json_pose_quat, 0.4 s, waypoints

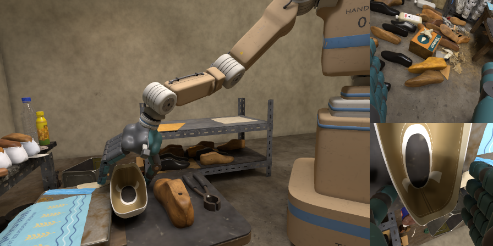R 561 -677 61, 11 -47 -87, 70 -58 41, 110, tips 0 -69 181, 43 67 184, 14 67 184, -14 67 184, -43 67 184. L 457 321 163, 68 -60 -42, -51 -80 32, 156, tips 0 97 180, 43 -93 183, 14 -93 183, -14 -93 183, -43 -93 183. Camera 984 -191 316, -84 -52 -16, -52 85 -4
{"right": {"position": [0.561, -0.677, 0.061], "rotation": [0.247, 0.889, 0.384, -0.044], "gripper": 0.110, "thumb": [0.000, -0.069, 0.181], "index": [0.043, 0.067, 0.184], "middle": [0.014, 0.067, 0.184], "ring": [-0.014, 0.067, 0.184], "little": [-0.043, 0.067, 0.184]}, "left": {"position": [0.457, 0.321, 0.163], "rotation": [0.276, 0.830, -0.152, 0.461], "gripper": 0.156, "thumb": [0.000, 0.097, 0.180], "index": [0.043, -0.093, 0.183], "middle": [0.014, -0.093, 0.183], "ring": [-0.014, -0.093, 0.183], "little": [-0.043, -0.093, 0.183]}}

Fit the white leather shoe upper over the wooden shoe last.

{"right": {"position": [0.562, -0.678, 0.054], "rotation": [0.250, 0.888, 0.384, -0.042], "gripper": 0.112, "thumb": [0.000, -0.071, 0.181]}, "left": {"position": [0.456, 0.321, 0.163]}}
